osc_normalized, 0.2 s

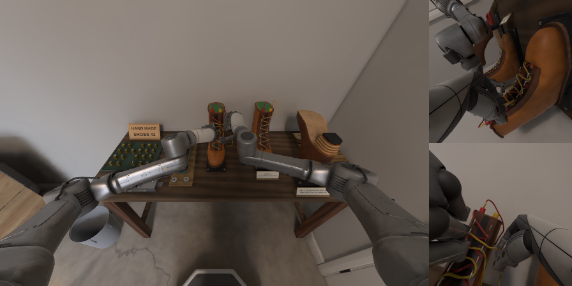R 770 -65 184, 71 27 -65, 69 -8 72, 0, tips 18 39 122, 20 55 123, 7 47 74, -11 44 66. L 711 26 192, 98 -8 -21, 9 100 1, 0, tips 18 -44 124, 19 -58 125, 7 -48 69, -11 -46 61. Base. Head 0 42. Camera 140 0 610, 74 0 -67, 0 -100 0

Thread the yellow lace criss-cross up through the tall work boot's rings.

[0.000, 0.000, 0.000, 0.000, 0.000, 0.000, 0.91, -0.006, -0.024, 0.005, -0.013, 0.050, -0.001, 0.000, 0.006, 0.013, 0.000, -0.002, 0.019, 0.000, 0.000, 0.000, 0.000, 0.000, 0.000, 0.99, 0.000, 0.000, 0.000, 0.000, 0.000, 0.000, 0.000, 0.000, 0.000, 0.000, 0.000, 0.000, 0.000, 0.000, 0.000, 0.000, 0.000]
